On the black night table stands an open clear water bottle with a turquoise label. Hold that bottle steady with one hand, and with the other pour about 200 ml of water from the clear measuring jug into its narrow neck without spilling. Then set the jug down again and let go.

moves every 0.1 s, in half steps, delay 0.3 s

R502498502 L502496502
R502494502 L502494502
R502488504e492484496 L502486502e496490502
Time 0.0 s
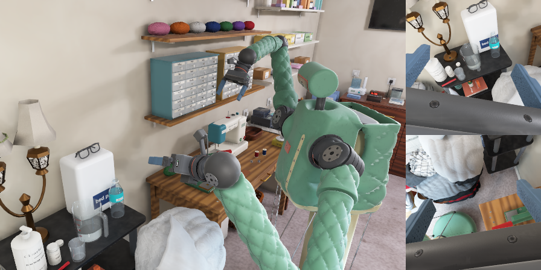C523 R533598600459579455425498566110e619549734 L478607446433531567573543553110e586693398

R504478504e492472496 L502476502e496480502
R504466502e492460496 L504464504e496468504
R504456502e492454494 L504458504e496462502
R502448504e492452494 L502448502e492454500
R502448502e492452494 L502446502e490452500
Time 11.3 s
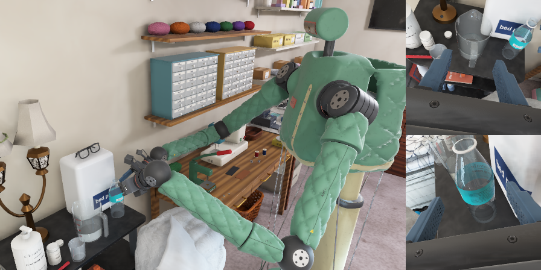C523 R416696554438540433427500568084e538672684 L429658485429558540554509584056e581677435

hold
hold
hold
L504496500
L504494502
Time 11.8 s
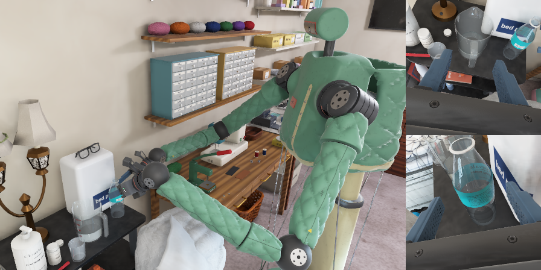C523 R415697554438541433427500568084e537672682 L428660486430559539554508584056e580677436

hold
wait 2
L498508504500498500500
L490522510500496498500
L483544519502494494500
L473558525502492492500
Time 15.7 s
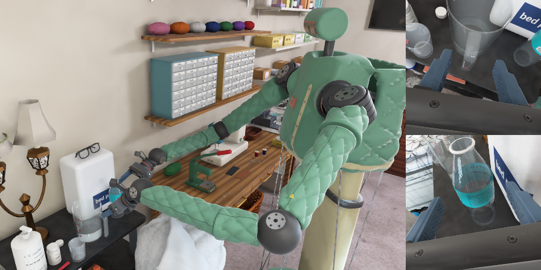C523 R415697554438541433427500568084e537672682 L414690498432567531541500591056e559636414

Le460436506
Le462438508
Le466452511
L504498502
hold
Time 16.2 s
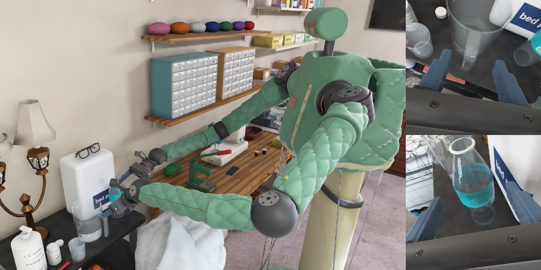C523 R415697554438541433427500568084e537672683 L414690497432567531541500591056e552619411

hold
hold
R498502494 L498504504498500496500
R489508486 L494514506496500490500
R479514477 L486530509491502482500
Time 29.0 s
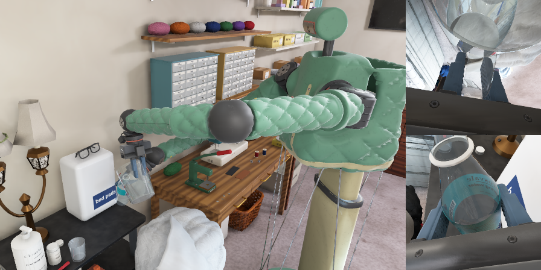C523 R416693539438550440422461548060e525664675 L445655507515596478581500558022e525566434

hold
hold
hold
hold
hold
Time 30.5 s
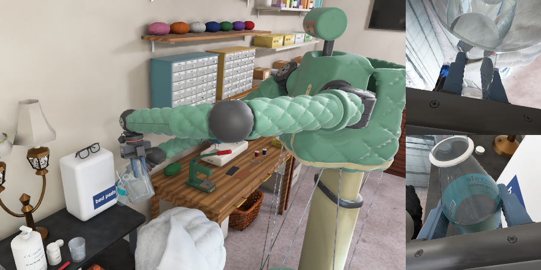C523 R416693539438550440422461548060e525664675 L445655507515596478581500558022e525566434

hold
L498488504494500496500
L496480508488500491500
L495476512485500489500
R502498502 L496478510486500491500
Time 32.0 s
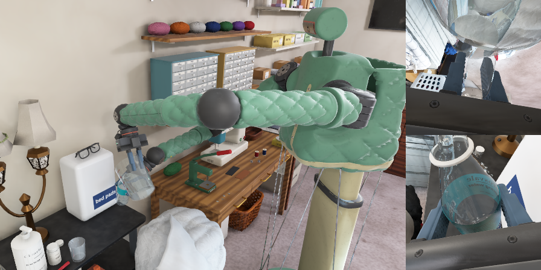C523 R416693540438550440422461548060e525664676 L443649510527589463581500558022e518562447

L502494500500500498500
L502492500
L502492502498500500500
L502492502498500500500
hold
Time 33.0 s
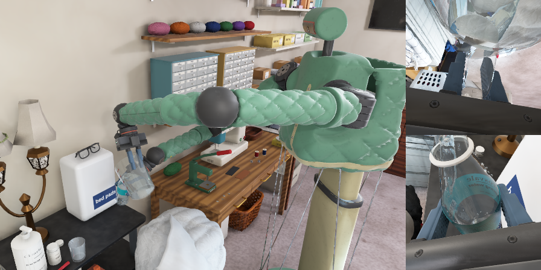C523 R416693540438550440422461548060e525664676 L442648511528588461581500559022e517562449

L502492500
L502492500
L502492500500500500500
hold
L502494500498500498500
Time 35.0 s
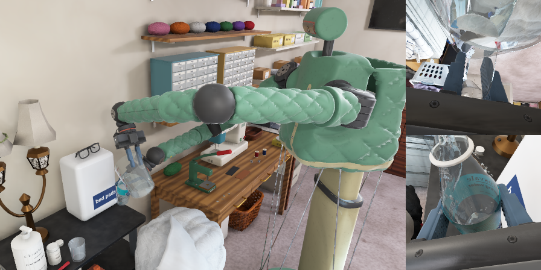C523 R416693540438550440422461548060e525664676 L442646512532584456581500558022e515561453

L502492500498500498500e487500531
L502492500e487494533
Le487492533
L502494502498500500500
L502492500e487504529
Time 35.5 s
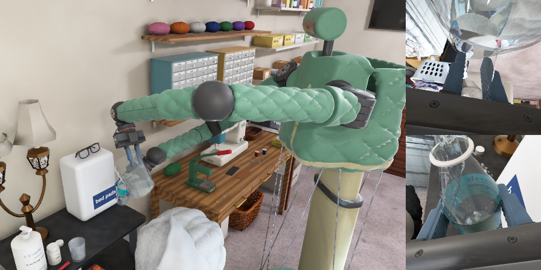C523 R416693540438550440421461548060e525664676 L441646512533583455581500558022e514560455

L502494500498500498500e489510526
L502492498e487516525
L504494500e489518521
L502494500498500500500e489516522
L502494500e489516522
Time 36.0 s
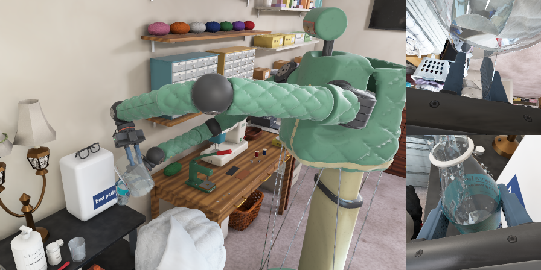C523 R416693540438550440421461548060e525664676 L441645513533582454581500559022e513555459

L502492500498500498500e489514524
hold
L502494502498500498500
hold
L502494500
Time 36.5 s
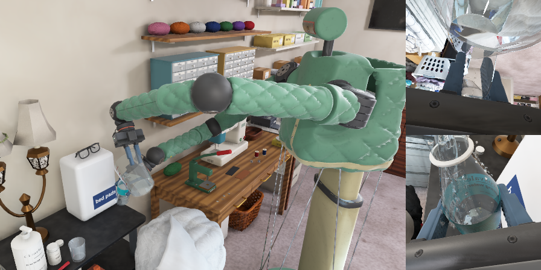C523 R416693540438550440421461548060e525664675 L441645513534581452581500559022e513555460

L504492498498500500500
L504492500498500498500
L502494502498500498500
hold
hold
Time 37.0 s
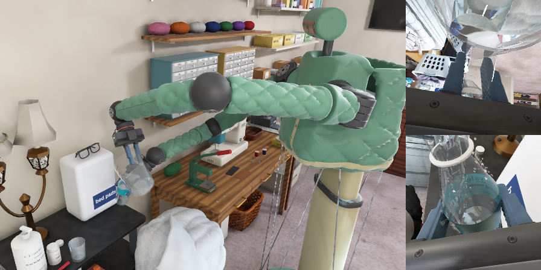C523 R416693540438550440421461548060e525664675 L441644513535580451581500558022e512555461

L508502492506500506500
L513512485515500511500
L517522479523500515500
L517526477525500517500
L513524481521500515500
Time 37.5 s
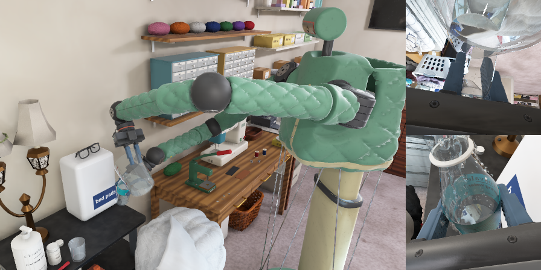C523 R416693540438550440421461548060e525664675 L441645513533582453581501559022e513555461

L509518488517500511500
L506508496
L504498500504500502500
R502496502
hold
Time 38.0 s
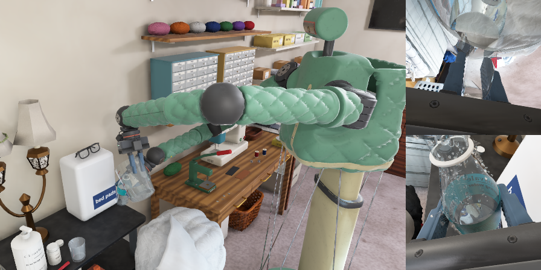C523 R416693539438550440422461548060e525664676 L444652509522592469581500558022e519558444

hold
hold
R504496498
hold
hold
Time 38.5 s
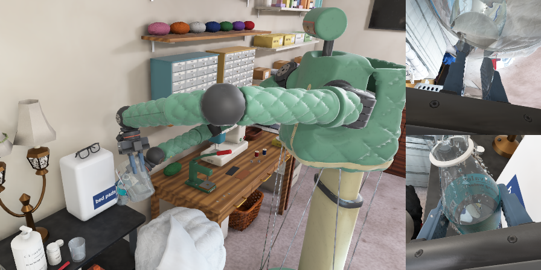C523 R416693540438550440421461548060e525664676 L444652509522593470581500558022e520558443

hold
hold
hold
hold
hold
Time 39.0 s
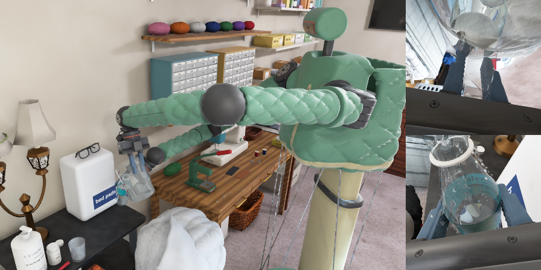C523 R416693539438550440421461548060e525664675 L444652509522593470581500558022e520558443

hold
hold
hold
hold
hold
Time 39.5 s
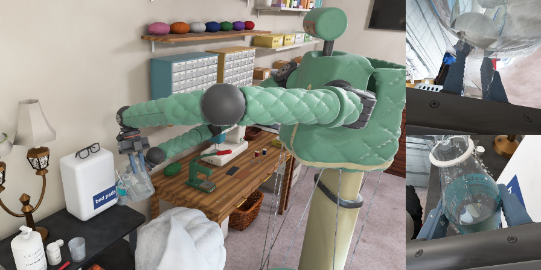C523 R416693539438550440421461548060e525664676 L444652509522593470581500558022e520558443

hold
hold
hold
hold
hold
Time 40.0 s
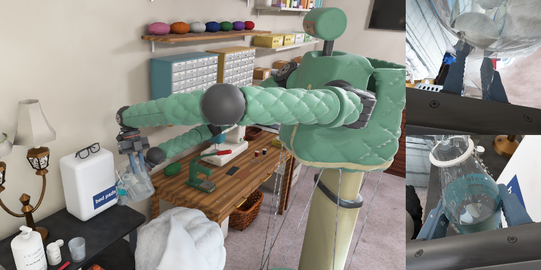C523 R416693540438550440421461548060e525664676 L444652509522593470581500558022e520558443

hold
hold
hold
hold
hold
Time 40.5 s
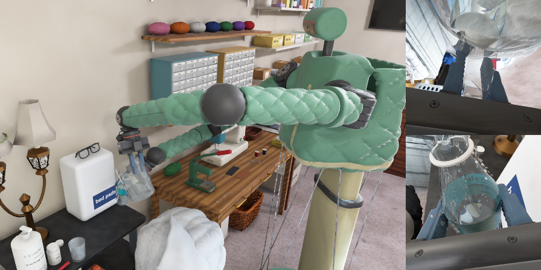C523 R416693540438550440421461548060e525664676 L444652509522593470581500558022e520558443

hold
hold
hold
hold
hold
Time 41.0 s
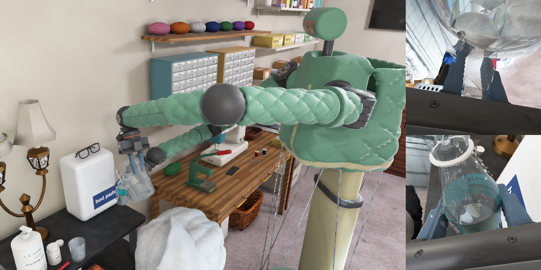C523 R416693539438550440421461548060e525664676 L444652509522593470581500558022e520558443

hold
L506498496502500502500
L510500490506500506500
L513506483512500509500
L517510475517500511500
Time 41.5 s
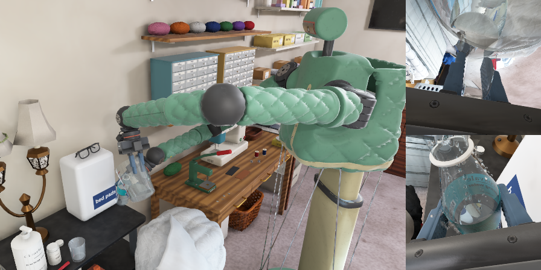C523 R416693540438550440421461548060e525664676 L444652509522593470581500558022e520558443

L521516467521500515500
L518522461527500519500
L508528452529500521500
L492530446531500521500e547546436
L467536439531498521500
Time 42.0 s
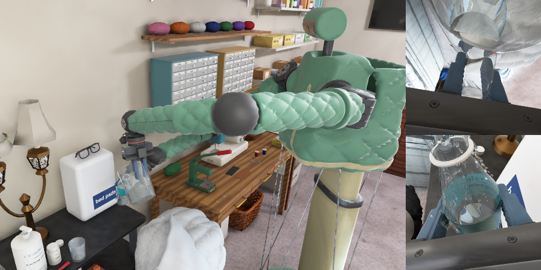C523 R416693540438550440421461548060e525664676 L447656504511598483581501558022e527561431

L449540440529496521500
L436538457525492523500
L431536479523484525500
R502496504 L432530503521478523500
L437522517519476521500
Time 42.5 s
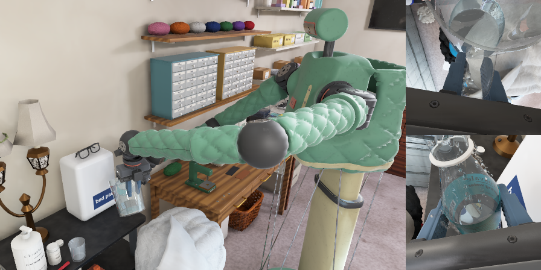C523 R416693539438550440421461548060e525664676 L440666489493599510580500560022e541572412

R500496506496502498500 L439516531517474521500e473540529
R496498504492502496500 L442518537517472519500e466536538
R490502506488506493500 L440522541515472519500
R484502507486508491500 L440530541515470519500
R484502507484508491500 L444548540515472517500
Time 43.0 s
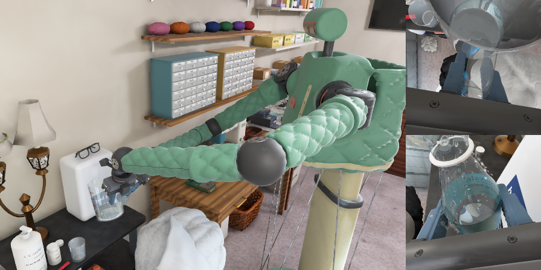C523 R415693539438550439421463549060e525664676 L422673491470592523566503575022e542582412

R482502507482508491500 L448570536513476515500
R484504505482508491500 L461586528509482512500
R484502505481508489500 L473594523506488508500e465574562
R486502507481508489500 L485588515e470568557
R484500509482508491500 L492578508e476562551
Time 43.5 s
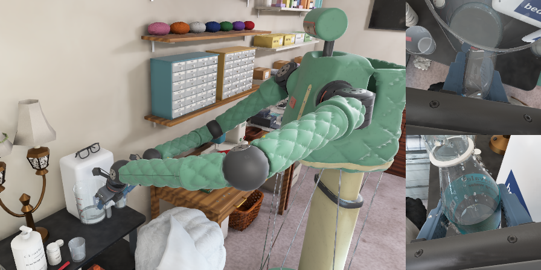C523 R411695541438546436422478559060e526667674 L407687500451584524546501589022e535592421

R486512507484508491500 L498556506e482552543
R486520505484508491500 L500540504500498502500e486542537
R492530502490506494500 L500524504
R498536502496504496500 L504516502
R502530502 L502504500
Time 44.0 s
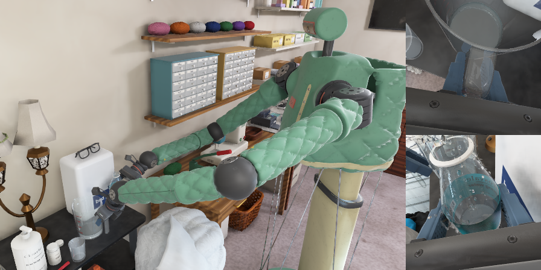C523 R406698542438542434426496567060e528669671 L403708502449583524542500591022e530606430

R504516500498500500500
R504506500
hold
L504496502
L504496502
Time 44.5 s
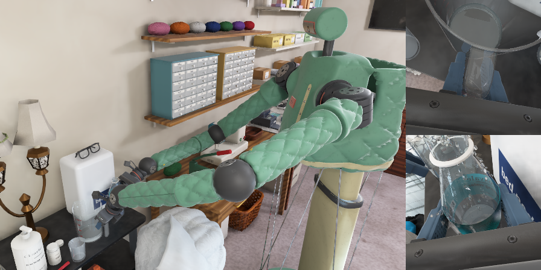C523 R405705543437540433427500568061e530672669 L402712503448582524542500591022e530608432

R502500500502500500523 L504498502500500500528
hold
hold
hold
hold
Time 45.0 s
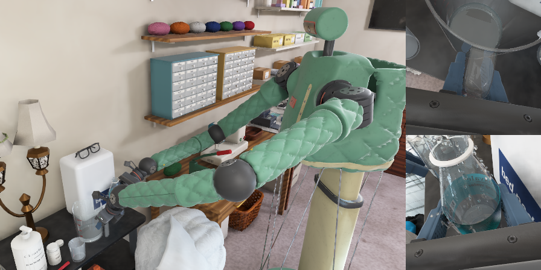C523 R405705543438541433427500568066e530672668 L403712503448582524542500591024e530609432

hold
hold
hold
R504496498
R504494498
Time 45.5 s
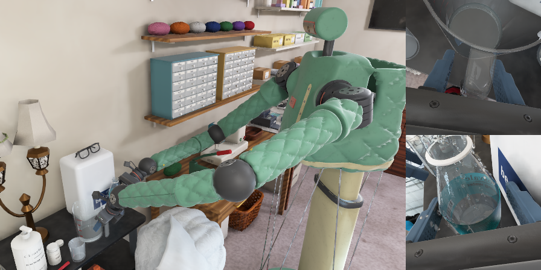C523 R404705543437541433427500568083e530672668 L402712503448582524542500591050e530609432

hold
hold
hold
R512492505 L508488498
R519486515 L516476495500500502500
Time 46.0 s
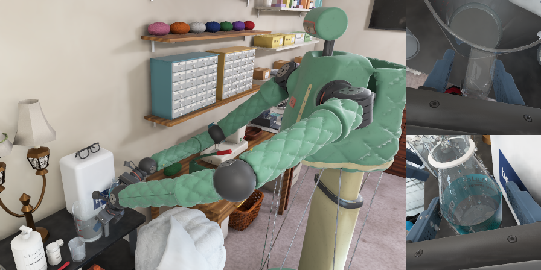C523 R404705543437541433427500568083e530672668 L403712503448582524542500591050e530609432

R529478527 L526458491
R540470536 L536446488502500504500
R550462546e516490551 L541432484505500512500
R552456554e519484561 L543428484509500520500
R550460550 L533438487511502522500
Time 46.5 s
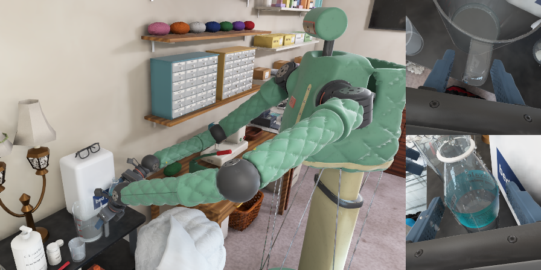C523 R408702547437541434427500568083e532673672 L406706501447582524542500591050e532606428

R542466542 L524456491511502520500
R531476529 L516472493509500516500e519518485
R521482519 L510480498507500512500
R510490510 L506488500
hold
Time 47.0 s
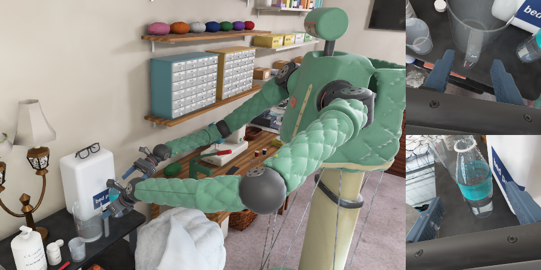C523 R420693559437541434427500568083e541671688 L414692498435570530542500591050e544604413

hold
L504496502
hold
hold
L504498502
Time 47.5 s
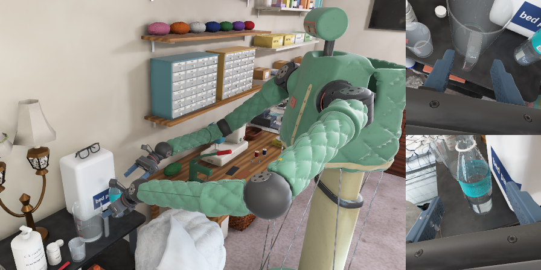C523 R422692561438541433427500568083e542671691 L414690497433567531542500591050e548606410

R502498502 L504500504
hold
hold
hold
hold
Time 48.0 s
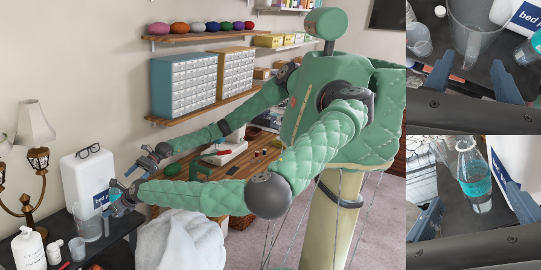C523 R422692561438541433427500568083e542670691 L415690497433567531542500591050e548606410

hold
hold
hold
hold
hold
